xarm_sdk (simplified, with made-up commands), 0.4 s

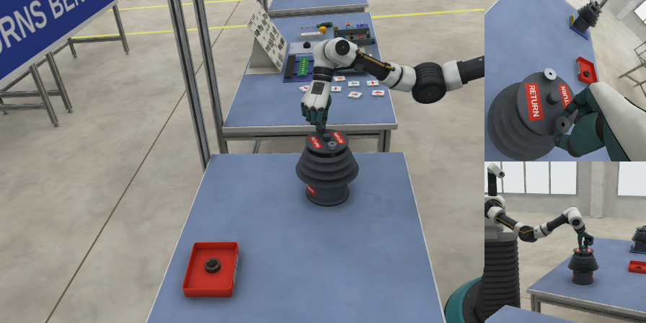R 590 -440 224, 0 0 -100, 75 66 0, 12, tips 15 28 124, 15 65 126, 7 44 71, -10 40 63, -21 40 57. Base. Camera 1152 620 923, -22 -80 -56, -93 34 -12
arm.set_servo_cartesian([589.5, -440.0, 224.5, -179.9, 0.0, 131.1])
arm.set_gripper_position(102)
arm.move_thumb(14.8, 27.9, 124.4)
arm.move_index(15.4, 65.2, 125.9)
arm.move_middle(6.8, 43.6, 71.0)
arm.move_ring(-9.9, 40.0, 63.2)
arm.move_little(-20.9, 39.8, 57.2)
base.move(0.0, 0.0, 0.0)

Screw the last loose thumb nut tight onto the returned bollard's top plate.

arm.set_servo_cartesian([589.0, -440.0, 224.5, -179.7, -0.2, 98.5])
arm.set_gripper_position(0)
arm.move_thumb(16.6, 41.8, 120.8)
arm.move_index(17.7, 49.5, 121.2)
arm.move_middle(6.8, 43.8, 66.0)
arm.move_ring(-9.9, 40.1, 58.5)
arm.move_little(-20.3, 40.8, 53.8)
